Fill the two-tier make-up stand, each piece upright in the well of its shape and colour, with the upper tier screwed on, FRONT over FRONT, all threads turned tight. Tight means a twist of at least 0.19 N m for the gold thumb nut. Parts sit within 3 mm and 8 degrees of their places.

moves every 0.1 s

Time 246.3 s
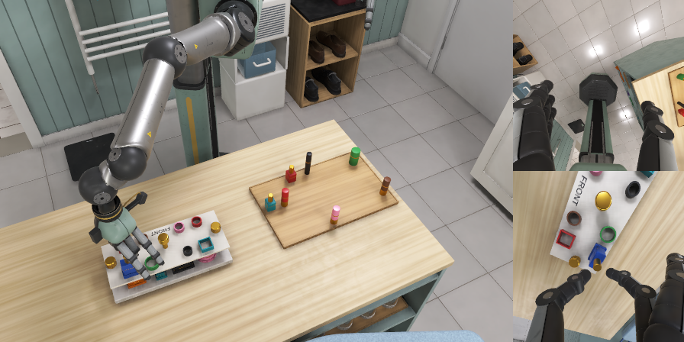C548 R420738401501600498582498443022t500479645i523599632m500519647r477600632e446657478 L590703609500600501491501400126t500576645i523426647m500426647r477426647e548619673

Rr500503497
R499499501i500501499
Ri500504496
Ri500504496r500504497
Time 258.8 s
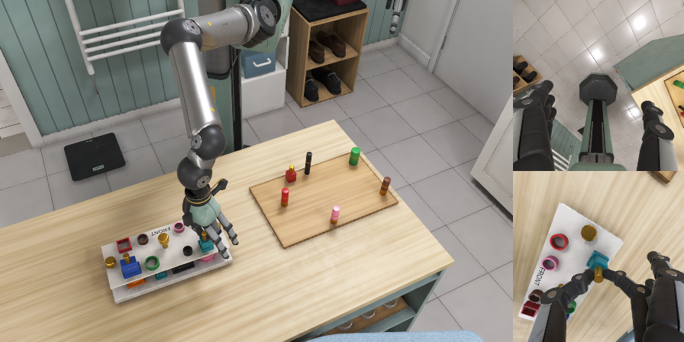C548 R466750420501600498584498446009t500486644i523578645m500512646r477581644e454654493 L613703603500600501476501403126t500576645i523426647m500426647r477426647e580619672

hold
R499499501500500500500
hold
hold
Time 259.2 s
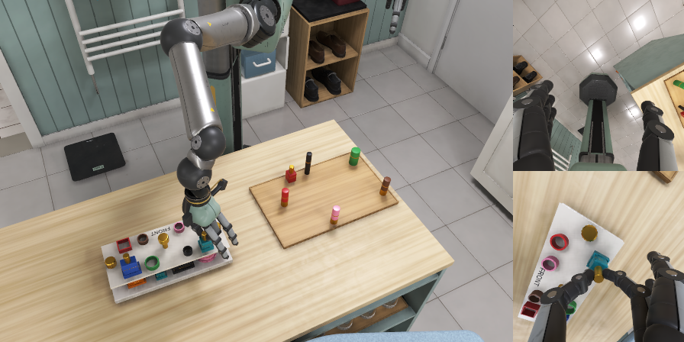C548 R466750420501600498584498446009t500486644i523578645m500512646r477581644e454655493 L613703603500600501476501403126t500576645i523426647m500426647r477426647e580619672

Rt500507497m500490496
Rt500501500m500499500
R499498502t500499500m500501500
hold
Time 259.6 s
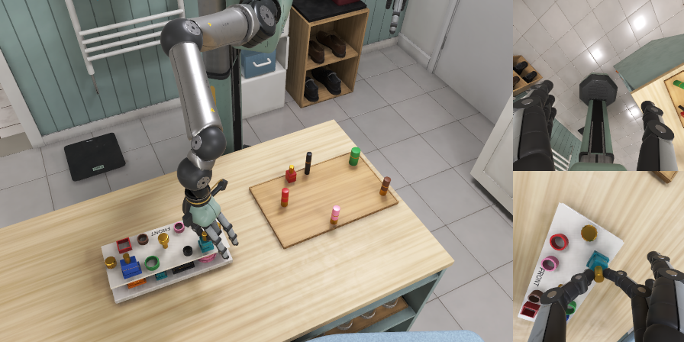C548 R466750420501600498584498446012t500485645i523578645m500514647r477581644e454655493 L613703603500600501476501403126t500576645i523426647m500426647r477426647e580619672

Rt500499500m500500499
Rt500499500m500500499
Rt500495500m500504500
Rt500491500i500512494m500509500r500511494
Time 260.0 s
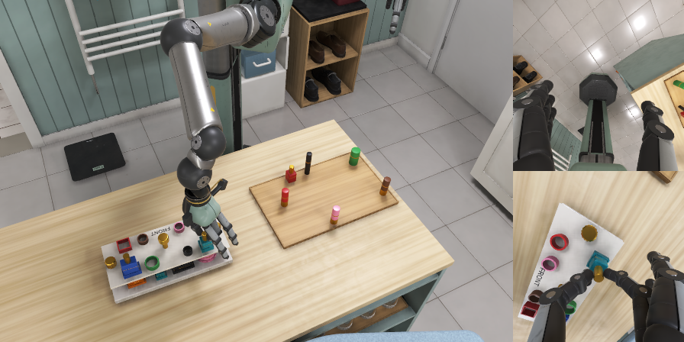C548 R466750420501600498584498446015t500483645i523578645m500515646r477581644e454655493 L613703603500600501476501403126t500576645i523426647m500426647r477426647e580619672

Rt500492500i500516491m500507500r500513492
Rt500495500i500516490r500512492
Ri500512491r500512491
Ri500510492r500512490
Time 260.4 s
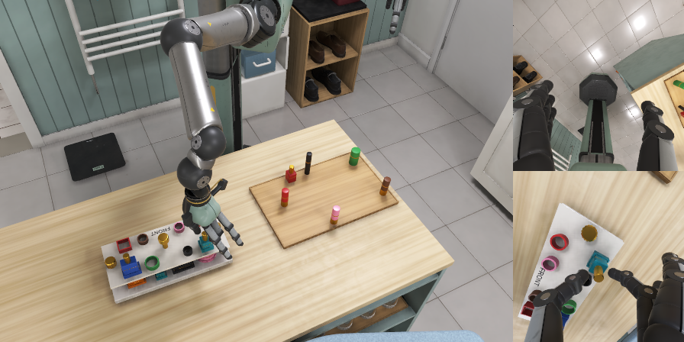C548 R466750420501600498584498446028t500476645i523594636m500522646r477591638e454654493 L613703603500600501476501403126t500576645i523426647m500426647r477426647e580619672

R500492501i500508494
R500479502
R508471505500499500500r500504496
R524473510500496500500
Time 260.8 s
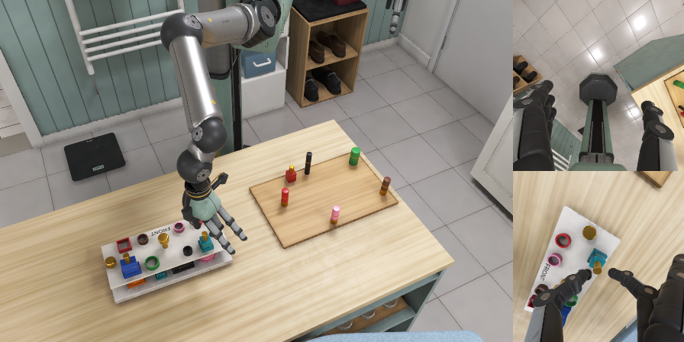C548 R468743420501600498585498447029t500476645i523603629m500522646r477598633e455651495 L612703603500600501476501403126t500576645i523426647m500426647r477426647e580619672

R539482515500494500500r500504496
R547496517500493500500r500506494
R549506517501492500500r500507494
R550509518501492500500
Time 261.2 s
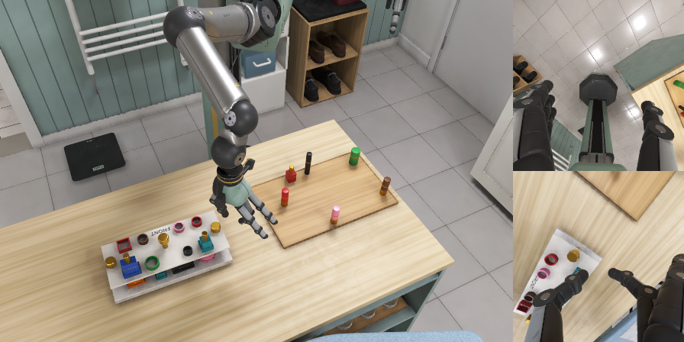C548 R488740427501600499590498456029t500476645i523602629m500522646r477599632e457649495 L613703603500600501476501403126t500576645i523426647m500426647r477426647e580619672

R549508518500493500500r500504496
R550507518500493500500r500501499e518501490
R551508519500492500500e523500489
R551508519500492500500
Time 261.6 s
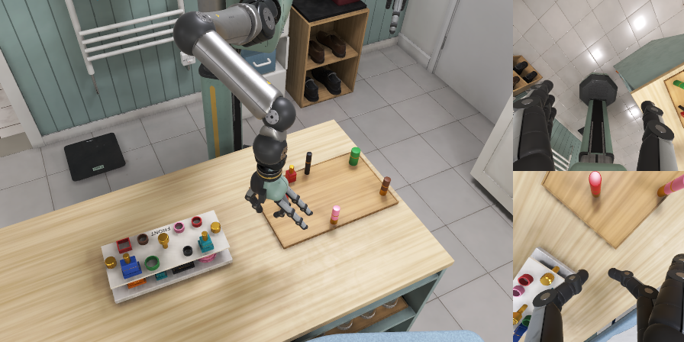C548 R510744434500600499594499467029t500476645i523602629m500522646r477603629e464649491 L613703603500600501476501403126t500576645i523426647m500426647r477426647e580619672

R551508519500492500500e525509486
R549508518500492500500e529506487
R550508518500492500500e531509487
R550508518500493499500e531514486
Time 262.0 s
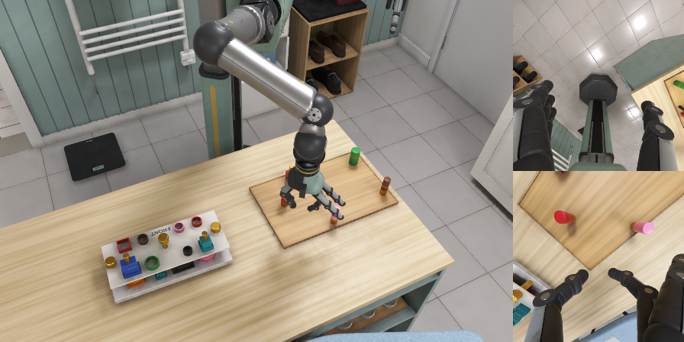C548 R533749442500600499598500479029t500476645i523602629m500522646r477603629e476653485 L613703603500600501476501403126t500576645i523426647m500426647r477426647e580619672

R549507518500493499500e533515487
R545506516500493500500e535509491
R537507513500494500500
R524508510500496499500
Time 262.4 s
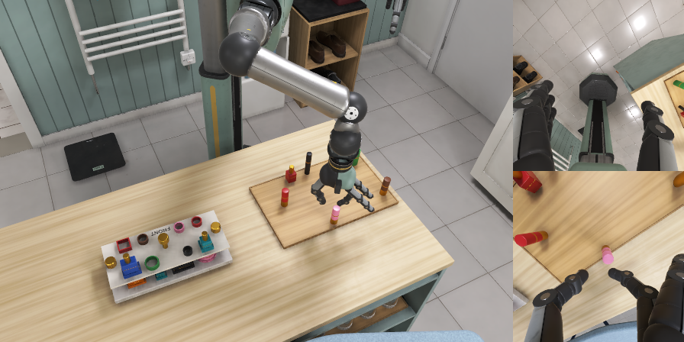C548 R553753449499600500599501488029t500476645i523602629m500522646r477603629e490656481 L613703603500600501476501403126t500576645i523426647m500426647r477426647e580619672

R510507506
R503502503
hold
hold
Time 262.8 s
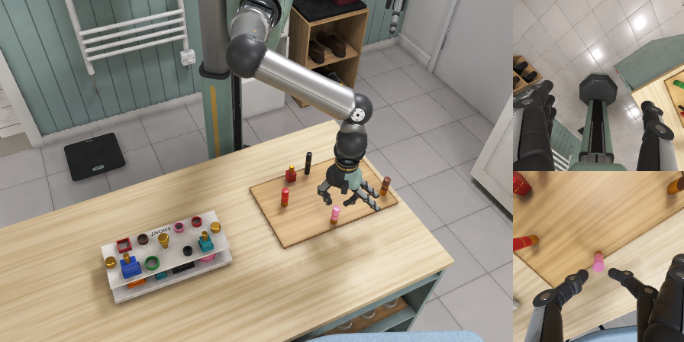C548 R556755450500600500599500490029t500476645i523602629m500522646r477603629e492657481 L612703603500600501476501403126t500576645i523426647m500426647r477426647e580619672

R499499501
hold
hold
hold
hold
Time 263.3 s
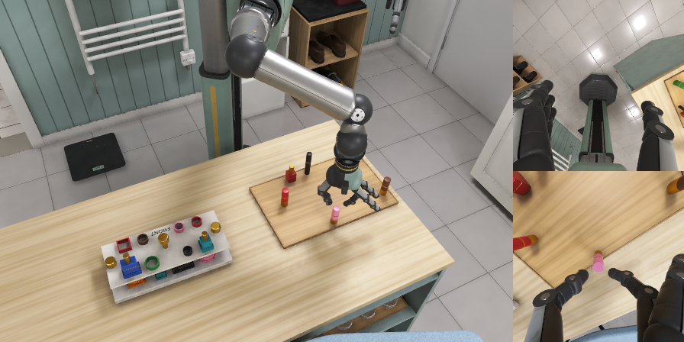C548 R556755450500600500599500490029t500476645i523602629m500522646r477603629e492657481 L613703603500600501476501403126t500576645i523426647m500426647r477426647e580619672

hold
R498508501
R498517500
R498518500
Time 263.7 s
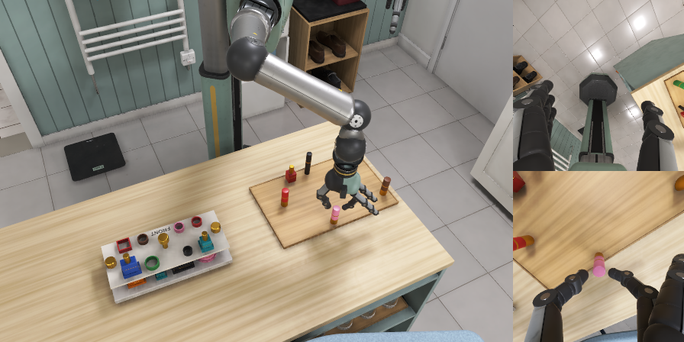C548 R555760450500600500599500490029t500476645i523602629m500522646r477603629e493659480 L613703603500600501476501403126t500576645i523426647m500426647r477426647e580619672

R499514501500499500500
R499507502
hold
hold
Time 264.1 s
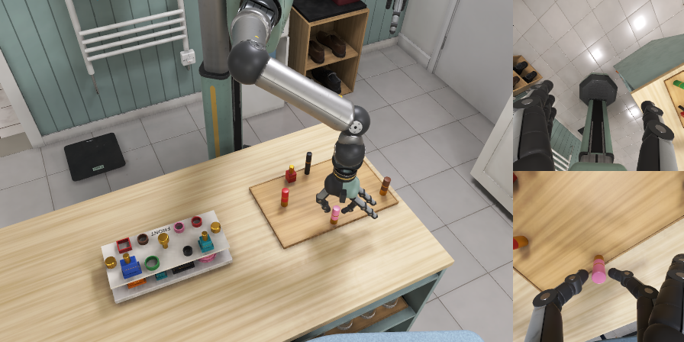C548 R556763450500600500600500491029t500476645i523602629m500522646r477603629e494661480 L613703603500600501476501403126t500576645i523426647m500426647r477426647e580619672

R499499501
hold
hold
Rt500502500m500499501
Rt500505500m500496501
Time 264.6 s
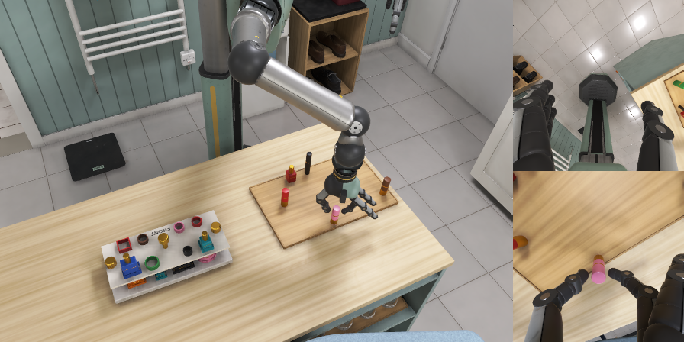C548 R556763449500600500600500491029t500476645i523602629m500522646r477603629e494661480 L613703603500600501476501403126t500576645i523426647m500426647r477426647e580619672

Rm500496500
Rt500505500m500494500
Rt500505500m500495500
Rt500503499m500494498r500499501
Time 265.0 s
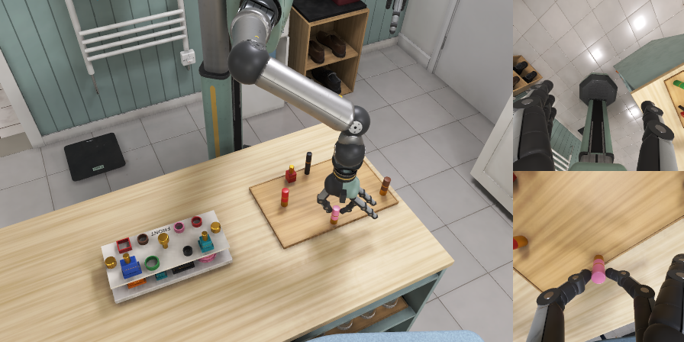C548 R556763450500600500600500491019t500481645i523602629m500518647r477603629e494661480 L613703603500600501476501403126t500576645i523426647m500426647r477426647e580619672

Rt500508497i500497502m500487495r500496504
Rt500512495i500494505m500481491r500494505
Ri500494505r500493506
Rt500512495i500494505m500482492r500492506
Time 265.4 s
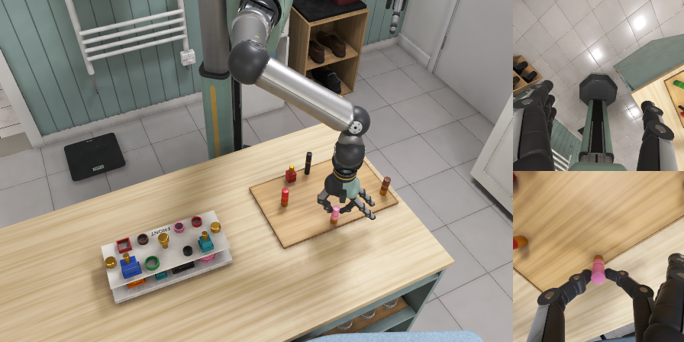C548 R556763449500600500600500491015t500482644i523598633m500515646r477596635e494661480 L613703603500600501476501403126t500576645i523426647m500426647r477426647e580619672

R498497501i500494505m500482493r500494504
R492490501i500493505r500495503
R484483500500498500500i500493505r500494504
R472483497500496500500i500496503r500493504e481486506
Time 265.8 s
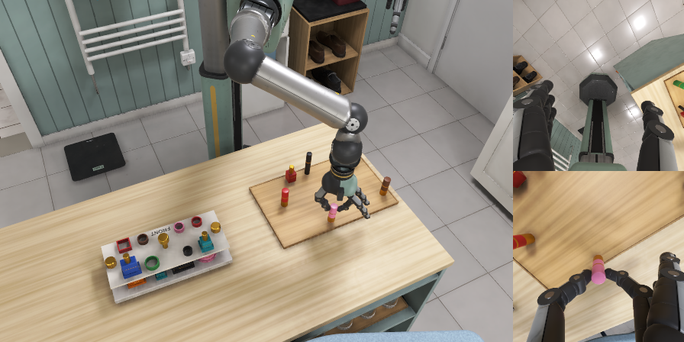C548 R552759449500600500600500492015t500483644i523590639m500516646r477589639e490660480 L613703603500600501476501403126t500576645i523426647m500426647r477426647e580619672

R461487496500496500500i500496502e476480510
R454488495500495500500i500499501e471481512
R450488495500494500500r500496502e469486512
R449488494500494501500i500498501r500496502
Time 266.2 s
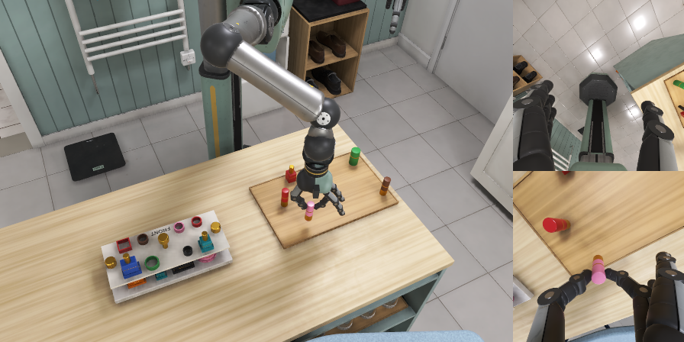C548 R534754446500600500600500500015t500483644i523588640m500516646r477583643e476652485 L613703603500600501476501403126t500576645i523426647m500426647r477426647e580619672

R449488494500494501500i500499500
R450488494500494500500
R450487495500494500500i500498501r500498501
R450487495500494501500i500495502
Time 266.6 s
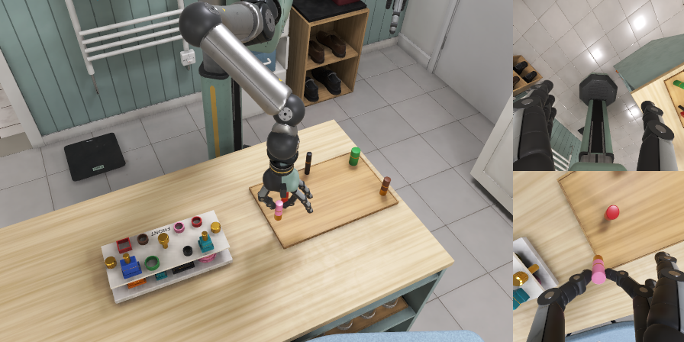C548 R512749443500600500600500509015t500483644i523586641m500516646r477580644e465643494 L613703603500600501476501403126t500576645i523426647m500426647r477426647e580619672

R449488494500494501500
R451488494500494500500
R451487494500494500500i500495502r500499500
R450487493500494500500
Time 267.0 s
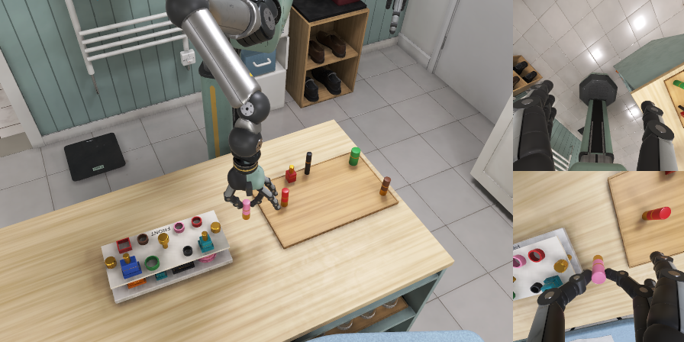C548 R490744440500600500598500519015t500483644i523581644m500516646r477579645e458637502 L613703603500600501476501403126t500576645i523426647m500426647r477426647e580619672

R450488494500494500500
R450488494500494500500
R451488494500494501500
R450487494500494501500
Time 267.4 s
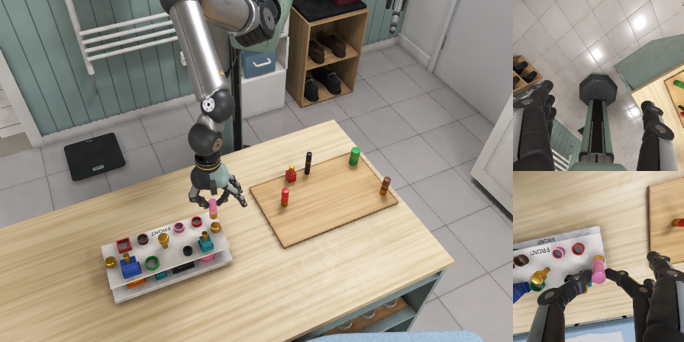C548 R468739436499600500596500528015t500483644i523577645m500516646r477578645e455634507 L612703603500600501476501403126t500576645i523426647m500426647r477426647e580619672

R451488494500494500500
R456496495499495500500
R463508496499496500500
R476515498500497500500
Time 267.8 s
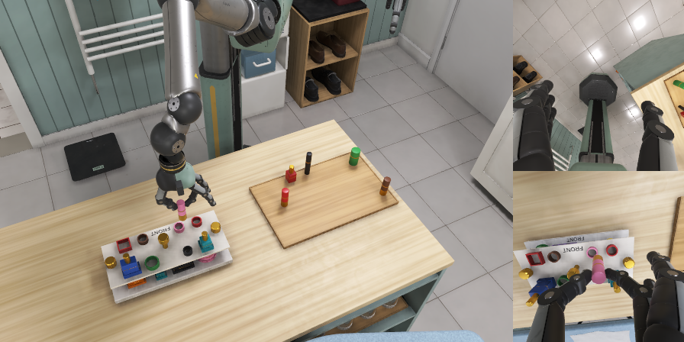C548 R449738434500600500593500536015t500483644i523577645m500516646r477578645e453635507 L613703603500600501476501403126t500576645i523426647m500426647r477426647e580619672

R490516499
R498512501
R500505502
hold
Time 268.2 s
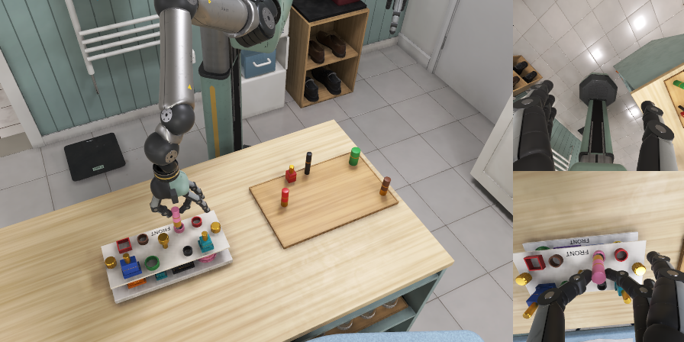C548 R446744433500600500593500536015t500483644i523577645m500516646r477578645e452638506 L613703603500600501476501403126t500576645i523426647m500426647r477426647e580619672

hold
hold
hold
hold
R499499501
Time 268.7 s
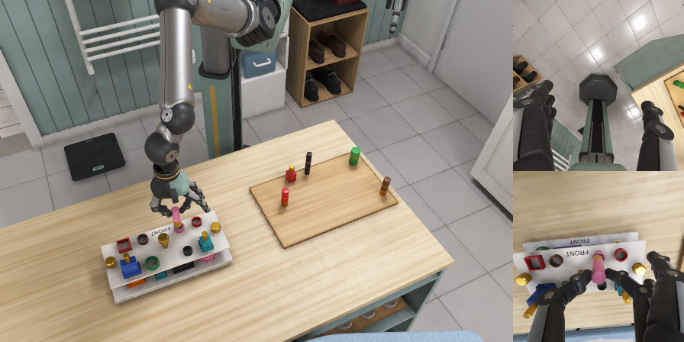C548 R446744433499600500593501536015t500483644i523577645m500516646r477578645e452638506 L613703603500600501476501403126t500576645i523426647m500426647r477426647e580619672

hold
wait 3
R500500501500500499500
R500501502500500498500
R500502502
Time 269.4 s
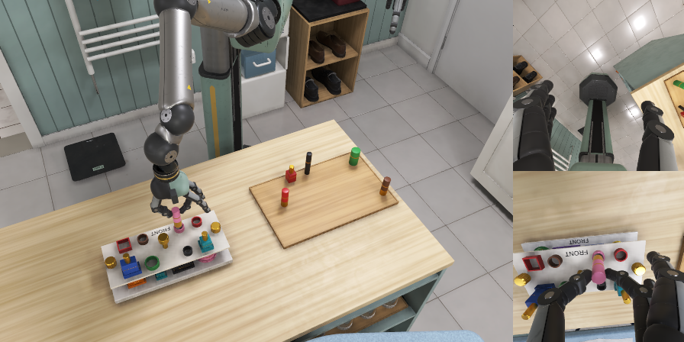C548 R447744433501600500593499536015t500483644i523577645m500516646r477578645e451638506 L613703603500600501476501403126t500576645i523426647m500426647r477426647e580619672

R499503501
R500504501
R500504501
R499505501
